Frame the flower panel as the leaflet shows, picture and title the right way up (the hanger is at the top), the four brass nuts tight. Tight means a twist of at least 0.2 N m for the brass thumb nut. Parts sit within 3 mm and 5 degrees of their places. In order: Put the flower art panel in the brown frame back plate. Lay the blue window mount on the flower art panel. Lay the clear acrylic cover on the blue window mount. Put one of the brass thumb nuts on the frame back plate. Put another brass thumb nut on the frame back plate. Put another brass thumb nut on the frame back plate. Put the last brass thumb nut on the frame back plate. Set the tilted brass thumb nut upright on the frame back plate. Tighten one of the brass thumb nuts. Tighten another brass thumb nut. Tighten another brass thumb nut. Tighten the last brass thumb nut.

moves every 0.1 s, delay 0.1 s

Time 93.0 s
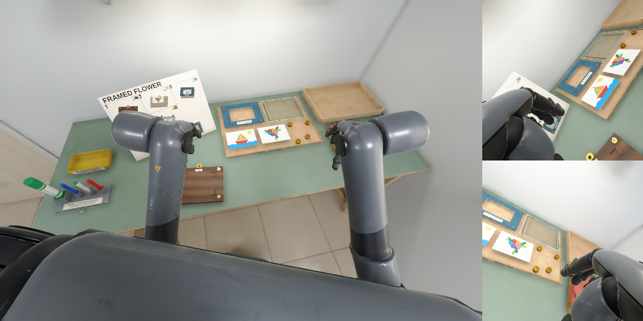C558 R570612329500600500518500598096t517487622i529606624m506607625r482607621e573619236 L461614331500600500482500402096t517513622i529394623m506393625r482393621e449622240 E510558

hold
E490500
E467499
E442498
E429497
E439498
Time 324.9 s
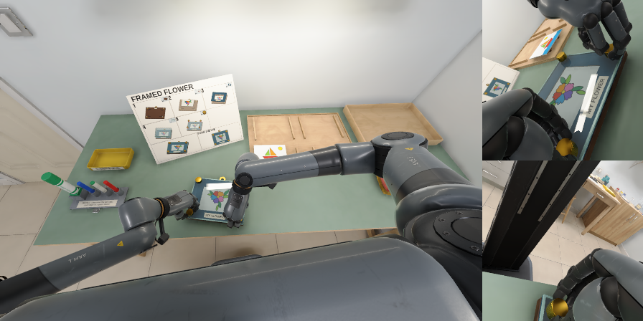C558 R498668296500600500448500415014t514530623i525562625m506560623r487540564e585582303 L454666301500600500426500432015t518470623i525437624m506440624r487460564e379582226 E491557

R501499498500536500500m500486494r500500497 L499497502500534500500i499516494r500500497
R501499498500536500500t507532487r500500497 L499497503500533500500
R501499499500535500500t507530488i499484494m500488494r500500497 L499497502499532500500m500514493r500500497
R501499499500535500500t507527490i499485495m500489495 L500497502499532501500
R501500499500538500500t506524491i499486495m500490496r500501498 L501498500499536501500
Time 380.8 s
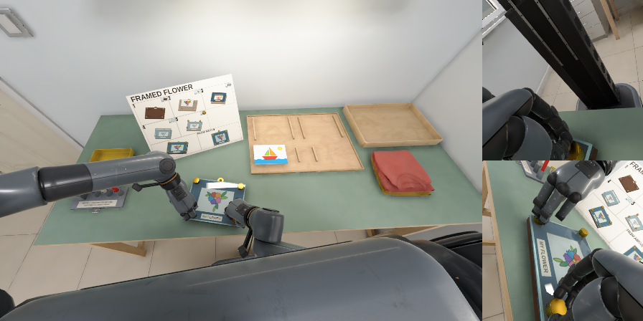C558 R496668293500600500430500571015t517532623i525566624m506562624r486543556e595609242 L452665300501600500438501579000t518451618i524443622m506446622r486457556e385568271 E491557

hold
Li499515495m500511494
L499501500500500500500t503483491m500512493
Li499516494
L499501500
Lt504482491
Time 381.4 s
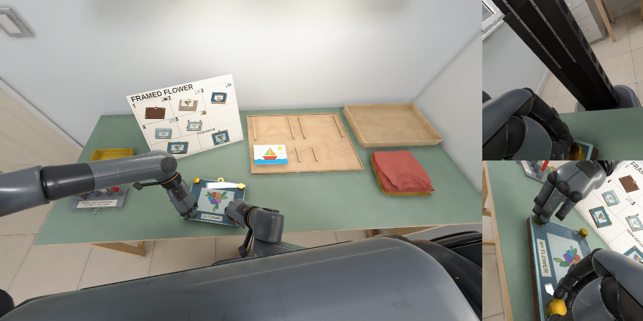C558 R496668293500600500430500571015t517531623i525565624m506562624r486543556e596609242 L452665300501600499439501579000t517452618i524445624m506448623r486457556e386568271 E491557

L500500500500500500500i499516494m500512493
hold
Lt504481490m500512492
Lt503481490m500512492
L500500500500500500500t503482489
Li499515494
Li499514494
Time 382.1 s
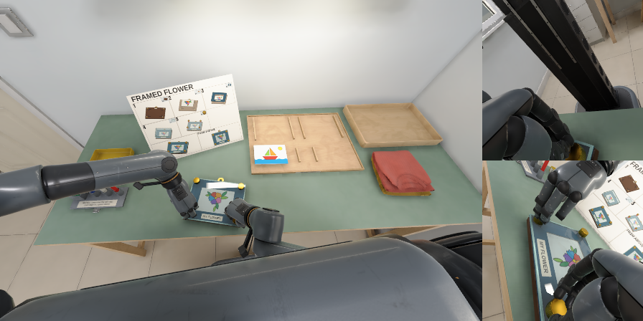C558 R496668293500600500430500571016t517531623i525565624m506562624r486543556e596609242 L453665300501600499439502579000t517452619i524446624m506449624r486457556e386568271 E491557

Lt503483489
Li499513494
L498502500501499500500t501491493i499507497m500506495r500501502
L495504500502497501500t499509500i501493501m500493500r500502506
L494505500502495501500t498525503i501485502m500486501
L495504499501495501500t498527504i501483502m500482501r500502507
L496504498500496500500t499520503i502481502m500485501r500501505
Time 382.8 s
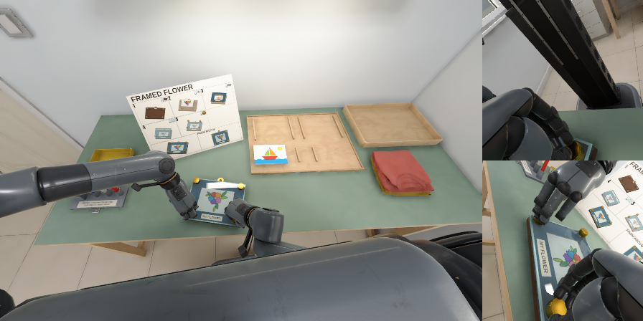C558 R496668293500600500430500571016t517531623i525565624m506562624r486543556e595609242 L451665301500600501435500576010t515466620i525440624m506440624r487459562e385568270 E491557

L500501499500496500500t500508502i501489501m500492501r500501504
L501498500500497500500t501501501i500498500m500498500r500500502
Lt501499501i500503500
hold
Lt501499501i500502499
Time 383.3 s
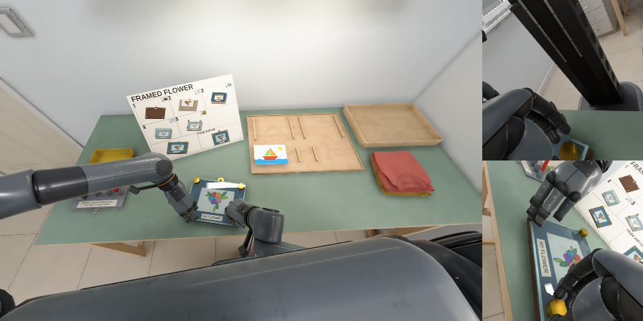C558 R496668293500600500430500571016t517531623i525565624m506562624r486543556e596609242 L451665300500600500432500573034t516479622i526427626m506429625r487460567e384568269 E491557

Lt501499501i500501499
Rt503515495i499487496m500495498 L500501501500497500500
Rt503516495 L499502502500492500500t500499500i500501500
Rt503517494i499486495m500494497 L499501502500485500500t500499500m500501500
L500500501500478500500i500501500
Ri499485495 L500499501500469500500
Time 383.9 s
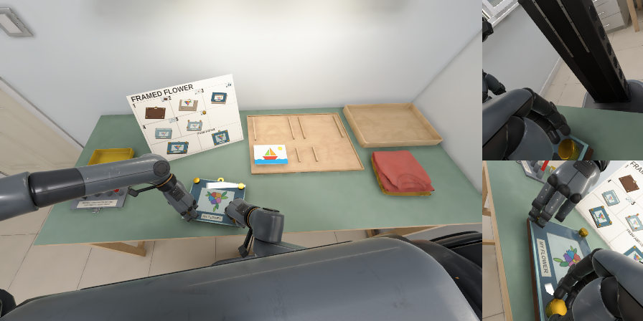C558 R496668293500600500430500571015t517531623i525565624m506562624r486543556e596609242 L451666300500600500423500564032t516477623i526429625m506429625r487460567e383568266 E491557

Rt503519494 L500499501500461500500e486490476
Rt503520493m500493497 L500499500500471500500
L500500499500488499500
Rt503518494m500494498
L500500501
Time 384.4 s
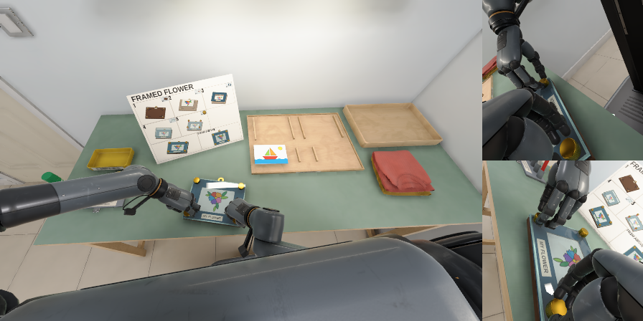C558 R496668293500600500430500571015t517531623i525565624m506562623r486543556e596609242 L451665301500600499402500520031t516477623i526430625m506430625r487460567e378564258 E491557

Rt503519494i499484495
hold
Rt503517494i499485495 L501500499
Rt503517495i499486495 L501502498501500501500
Ri499485495 L502503498
L501503499
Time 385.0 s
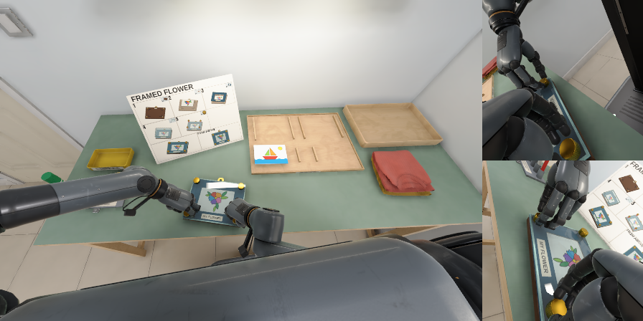C558 R496668293500600500430500571015t517531623i525565624m506562624r486543556e596609242 L451666300500600500402500520031t516477623i526430625m506430625r487460567e378564257 E491557

Ri499486495 L501503499
Rm500495498 L500503500
L500502500
R500500500 L500500500
Rt503516495
hold
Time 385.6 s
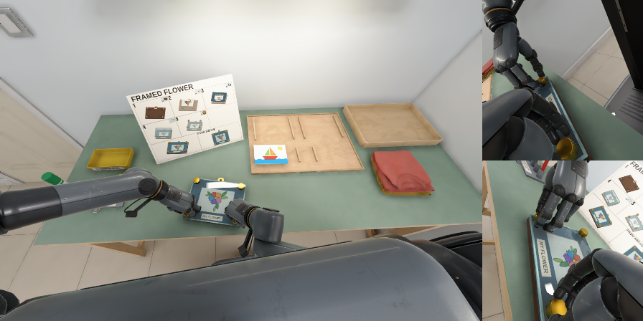C558 R496668293500600500430500571016t517531623i525565624m506562624r486543556e596609242 L451667300500600501402500520031t516477623i526430625m506430625r487460567e378565258 E491557

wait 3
Li500501500m500501500
L500499500499500500500t500496500i499506500m500505500
L500498500m500505500
L501499500500501500500t500496500i499506500m500505500
L501500500500502500500t500496501i499506500m500505500
L500501500500503500500i500501500m500505500
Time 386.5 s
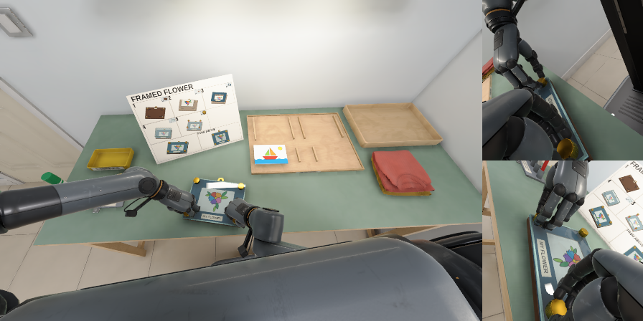C558 R496668293500600500430500571016t517531623i525565624m506562624r486543556e596609242 L451667300500600500402500521021t516473623i525436625m506436625r487460567e378565258 E491557

L500501500500503500500t500501500m500506500
L500501500500504500500t501493498i500506498m500503498
L500501500500506500500t502481494i499513496m500508496r500500497
L499501500500509500500t503474491i499514495m500510494
L500500500500511500500t502476492i499513496r500500497
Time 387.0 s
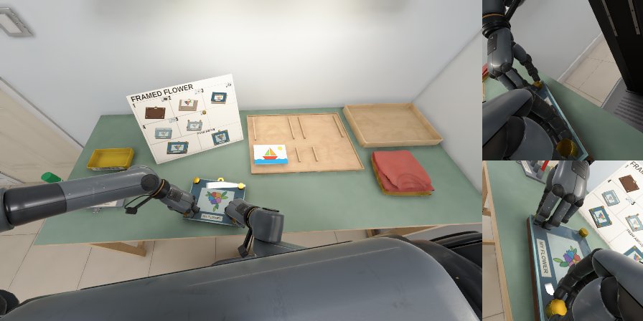C558 R496668293500600500430500571016t517531623i525565624m506562624r486543556e596609242 L451667300500600500405500530016t517471623i525438625m506439624r487460565e379566259 E491557

L500500500500512501500t502474490i499514495m500511495r500500497
L500500499500512501500t502471489i499516495m500512495r500500497
L500500499t502468487i499518494m500513494r500500497
L500500499500503500500r500500497
Lt500468486i499518493
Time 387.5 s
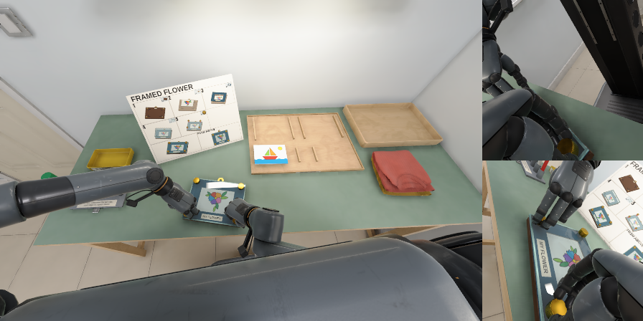C558 R496668293500600500430500571016t517531623i525565624m506562624r486543556e596609242 L451667300500600500411500545015t519470623i525438625m506440624r487460561e381567262 E491557

Lr500499497
hold
L500500499500505500500
L500500498500508500500r500499499
L500500498500506501500
